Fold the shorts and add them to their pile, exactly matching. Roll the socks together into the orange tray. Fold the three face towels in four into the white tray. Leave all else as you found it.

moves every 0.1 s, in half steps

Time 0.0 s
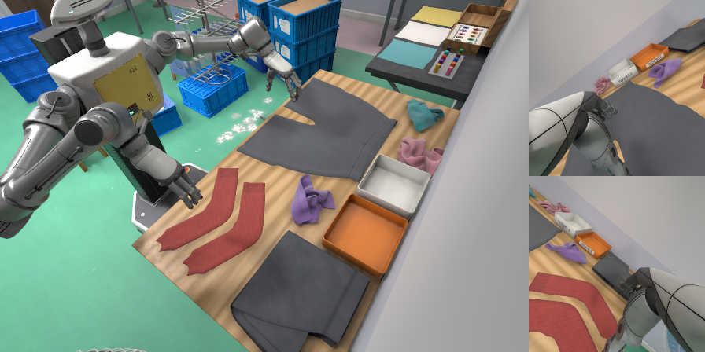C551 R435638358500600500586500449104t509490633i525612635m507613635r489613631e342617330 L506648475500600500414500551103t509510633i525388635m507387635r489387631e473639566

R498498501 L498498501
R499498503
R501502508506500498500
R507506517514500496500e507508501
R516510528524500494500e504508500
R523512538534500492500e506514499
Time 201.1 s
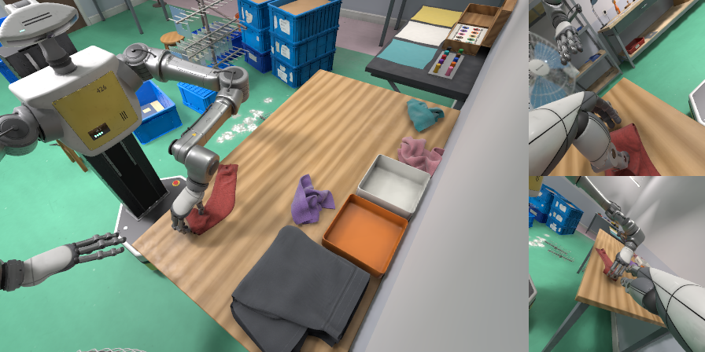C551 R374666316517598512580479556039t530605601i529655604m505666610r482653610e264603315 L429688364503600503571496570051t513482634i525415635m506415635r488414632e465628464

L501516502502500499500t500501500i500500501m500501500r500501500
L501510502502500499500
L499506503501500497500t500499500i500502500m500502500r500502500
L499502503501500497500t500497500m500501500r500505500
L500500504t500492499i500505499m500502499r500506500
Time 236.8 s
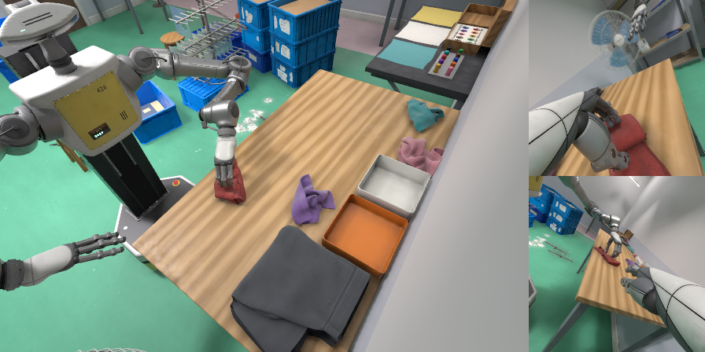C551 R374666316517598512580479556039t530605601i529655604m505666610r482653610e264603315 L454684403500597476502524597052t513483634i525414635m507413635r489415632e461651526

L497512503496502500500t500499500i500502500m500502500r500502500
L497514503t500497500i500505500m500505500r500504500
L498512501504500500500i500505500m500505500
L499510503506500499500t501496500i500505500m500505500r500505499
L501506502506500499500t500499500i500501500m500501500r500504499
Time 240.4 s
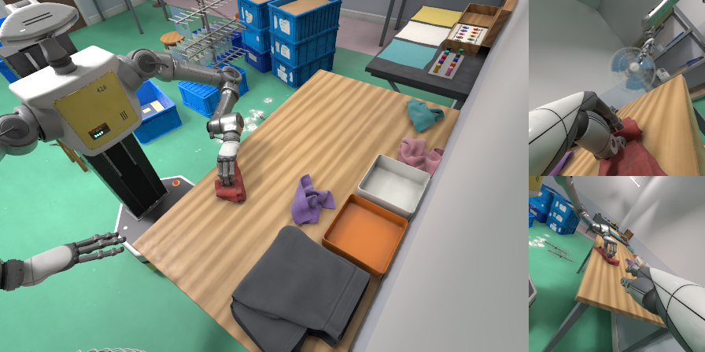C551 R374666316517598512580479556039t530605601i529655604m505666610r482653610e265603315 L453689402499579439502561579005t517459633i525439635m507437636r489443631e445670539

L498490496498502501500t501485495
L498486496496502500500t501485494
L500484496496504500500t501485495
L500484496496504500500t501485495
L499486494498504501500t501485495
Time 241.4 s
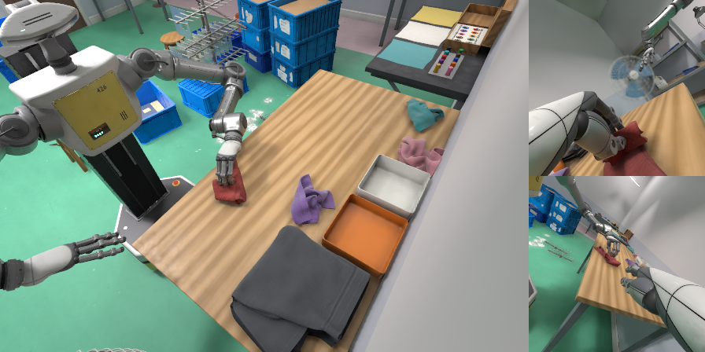C551 R374666316517598512580479556039t530605601i529655604m505666610r482653610e265603315 L453683398494576436508565576004t517459633i526439636m507438635r489444632e452662536

L500492480498512501500t501485495
L500492480497512499500t501485495
L500494480496510500500t501485495
L499496483496510502500t501485495
L500498485498508501500t501485494m500507497
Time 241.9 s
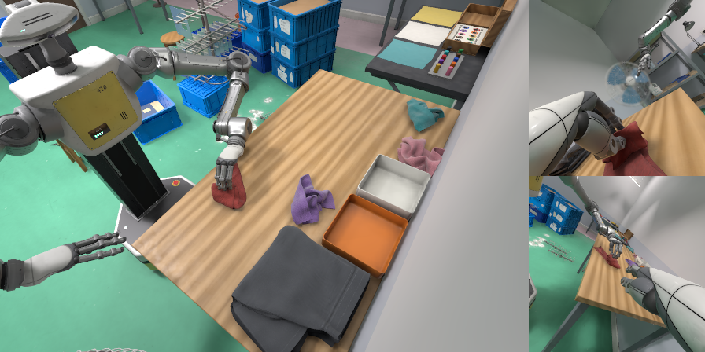C551 R374666316517598512580479556039t530605601i529655604m505666610r482653610e264603315 L453682392486574434515567573004t517459634i526439635m506438636r489444632e461646529

L500498485498508501500t501485494
L500502485498508501500t501485494
L503502486498508501500t501485495
L501504487498506501500t501485495
L499502487498506501500t501485495
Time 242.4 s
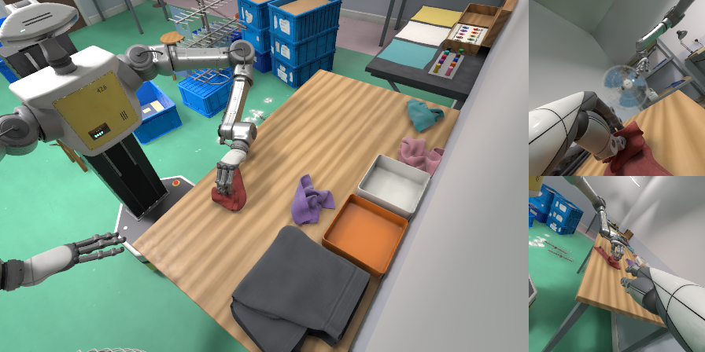C551 R374666316517598512580479556039t530605601i529655604m505666610r482653610e264603315 L454682387482573434519569570004t517460634i526439635m507438636r489444632e467632519

L498504490497506499500t501485495
L499502492497504499500t501484494
L498502496498504501500t501484494
Lt501485494
Lt501485495
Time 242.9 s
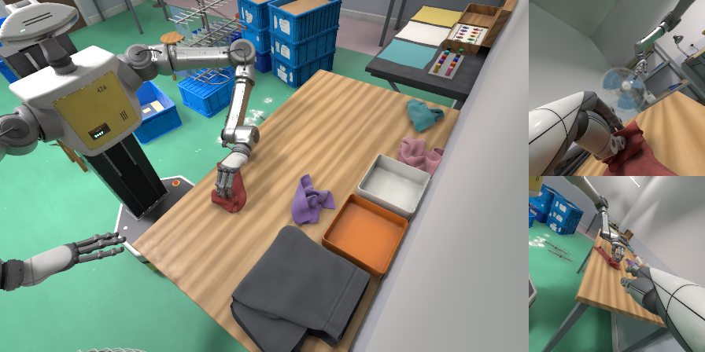C551 R374666316517598512580479556039t530605601i529655604m505666610r482653610e264603315 L454683385479572434522570568004t517460633i526439635m507438636r489444632e469629515

Lt501485495
Lt501485495
Lt501485494
Lt501484494r500501500
Lt501485494
L499502503t501485495
L499506503502500499500t501485495
L500510504t501485495
L501512506502500499500t501484494
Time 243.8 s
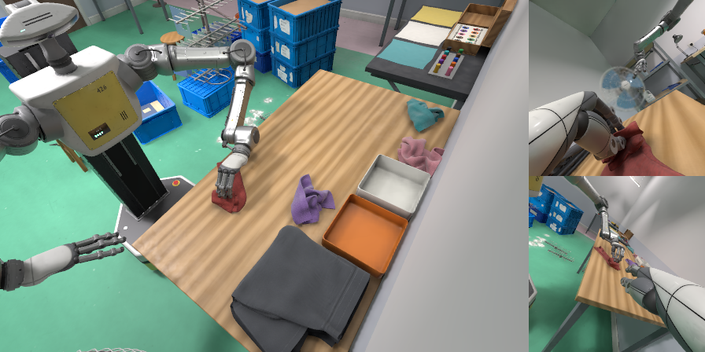C551 R374666316517598512580479556039t530605601i529655604m505666610r482653610e264603315 L454684386479572434522569569004t517460634i525439635m507439636r489445632e469630515

L501512506t501484494
L500508504t501485494
L499504503t501490497i498506498m500503498r500498500
Lt500499499i499499499m500498499r500492500
Lt499506501i500494500m500494500
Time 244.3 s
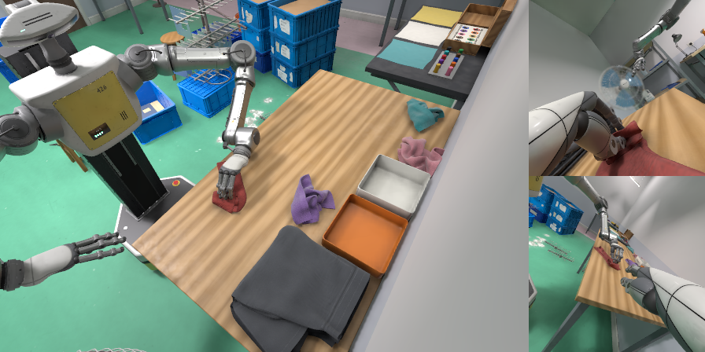C551 R374666316517598512580479556039t530605601i529655604m505666610r482653610e264603315 L454687386479573435522569569006t517460633i525438636m507437636r489442632e468630515

Lt499507501i500493500r500492499
Lt499507501i500494500m499496500r500494499
Li500498500m500499500
Lt500501500
Li500501500
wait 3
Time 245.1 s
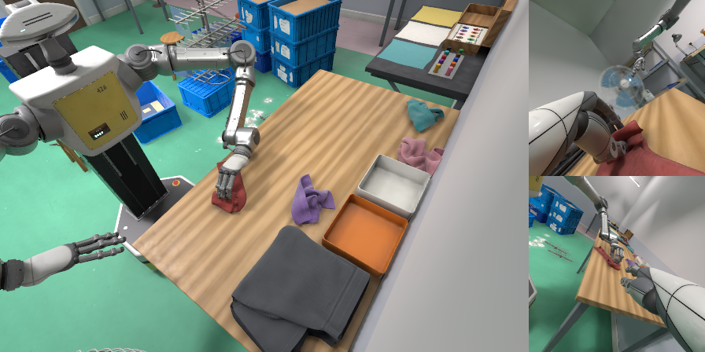C551 R374666316517598512580479556039t530605601i529655604m505666610r482653610e264603315 L454687386479573435522569569018t516467634i525432635m507432636r489432631e468630515

L499498503502500499500
L499498503506500498500
L500496504511500495500r500499500
L501496506517500495500
L501494506521500493500
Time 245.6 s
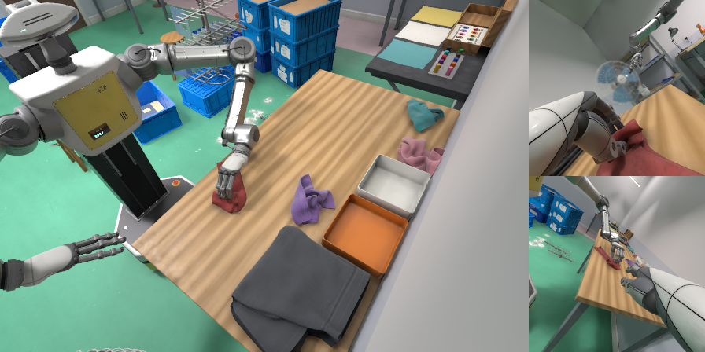C551 R374666316517598512580479556039t530605601i529655604m505666610r482653610e264603315 L455687387482579442524561576018t516467634i525432635m507432636r489431631e469627514

L501494506523500492500
L500494504523500492500t500502500i500498500m500498500r500498500
L498496505523500492500
L498498505525500492500
L500498504525500492500t500502500i500498500m500498500r500498500
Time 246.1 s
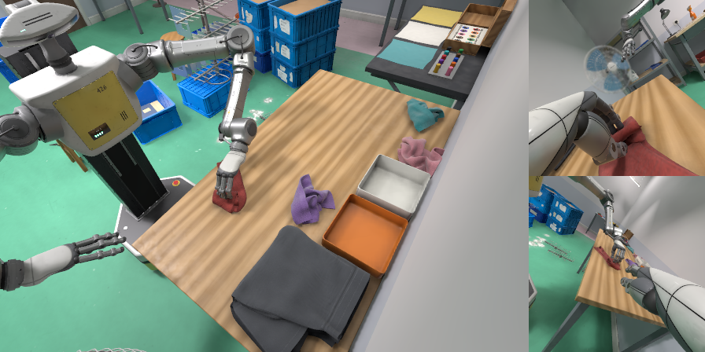C551 R374666316517598512580479556039t530605601i529655604m505666610r482653610e264603315 L455687389488591460527542586022t515469634i525430635m507430636r489429631e470614509

L500496504525500492500
L500496504523500492500t499503500i500497500m500497500r500497500
L500496504523500492500t500501500i500499500m500499500r500499500
L498498505521500493500t499503500i500497500m500497500r500497500
L499498507521500493500t500501500i500499500m500499500r500499500
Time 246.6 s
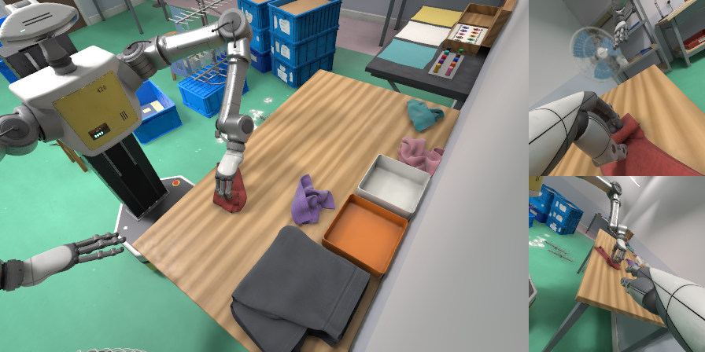C551 R374666316517598512580479556039t530605601i529655604m505666610r482653610e264603315 L456687390493597477529524592028t515471634i525427635m507427636r489426631e468596498

L498498505521500493500t499504500i500496500m500496500r500496500
L501496506519500494500t500501500i500499500m500499499r500499500
L501496506515500495500t499504500i500496500m500497499r500496500
L500496504509500496500t500501500i500499500m499500500r500499500
L499492503t499504500i500496500m500496500r500496500
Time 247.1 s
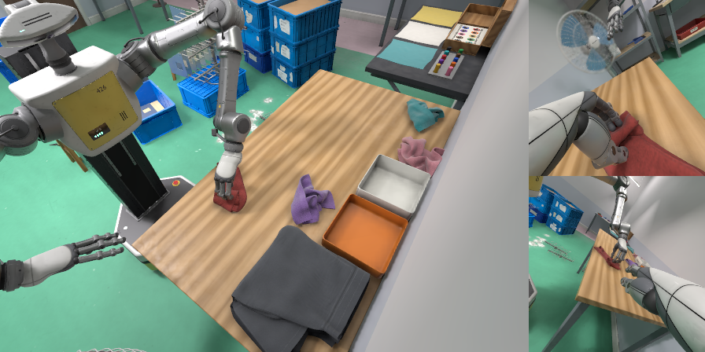C551 R373666316517598512580479556039t530605601i529655604m505666610r482653610e264603315 L456686391498600491530509595036t514475634i525423635m506423635r489422631e463580485

L498488501500500500500t500502500i500499500m500499500r500499500
L497484497498500501500t499505500i500496500m500496500r500496500
L496482495496500502500t500501500i500499500m500499500r500499500
L495484493498500501500t499504500i500496500m500496500r500496500
L496488491t500501500i500499500m500499500r500499500
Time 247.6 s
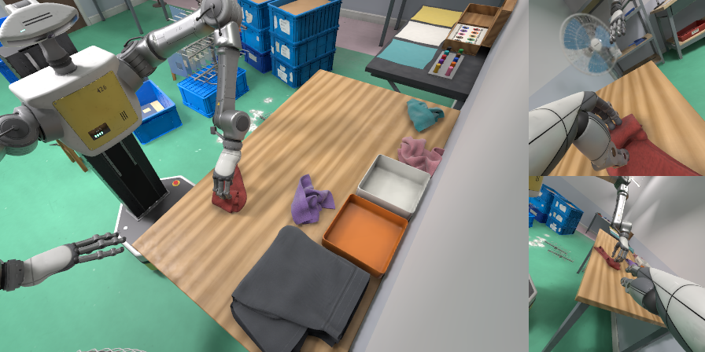C551 R374666316517598512580479556039t530605601i529655604m505666610r482653610e264603315 L456683390497599490530510595045t514480634i525418635m507418635r489418631e461577484

L494490487t499504500i500496500m500496500r500496500
L492492486502500499500t500501500i500499500m500499500r500499500e489486470
L493494488t499504500i500496500m500496500r500496500e488486468
L494494492t499504500i500496500m500496500r500496500e490488476
L497498497
